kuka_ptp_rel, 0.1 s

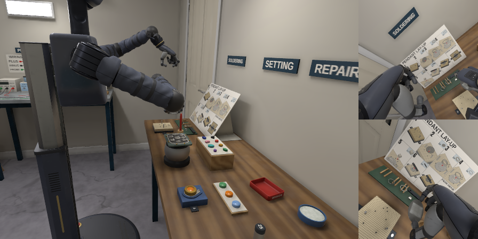R joints 63 8 -80 98 26 -97 85, 509 67 123, 0 2 -100, 100 -7 0, 33, tips 14 14 111, 16 79 112, 6 45 62, -10 43 56, -22 42 51. L joints 100 55 -75 112 79 -81 42, 529 200 373, 0 0 -100, -96 26 0, 19, tips 17 -23 106, 17 -70 107, 6 -43 74, -10 -40 66, -21 -39 60. Torso joints 784. Base. Camera 41 -1014 464, 40 86 -31, 91 -41 3

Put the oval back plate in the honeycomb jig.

R: PTP_REL {A1 -0.83, A2 -2.91, A3 -2.13, A4 -2.59, A5 -1.35, A6 -0.41, A7 2.76}
R: GRIP(18.0)
L: GRIP(18.4)
